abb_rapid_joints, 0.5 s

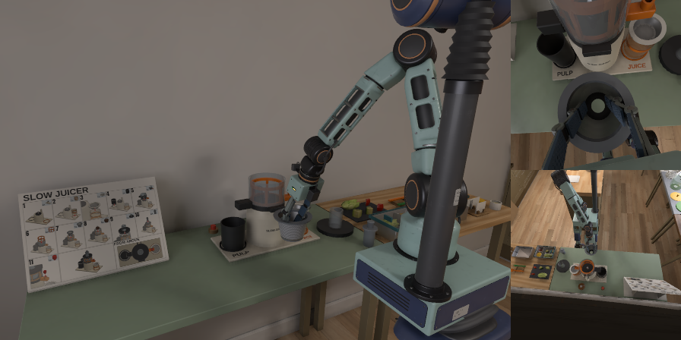R joints 29 22 57 137 112 -25 76, 419 140 901, 34 6 -94, 17 -99 0, 61. Torso joints 332. Base. Camera -467 737 1401, 85 -44 -29, -46 -89 1
MoveAbsJ [28.6,22.0,56.8,137.1,111.6,-24.6,75.6], vmax, fine, tool0;
g_MoveTo 60.7;
Set_torso [332.2];
Set_base [0.0,0.0,0.0];

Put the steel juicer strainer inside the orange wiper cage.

MoveAbsJ [58.8,18.0,88.4,126.1,141.4,-39.7,44.0], vmax, fine, tool0;
g_MoveTo 60.8;
Set_base [-0.1,0.1,0.0];
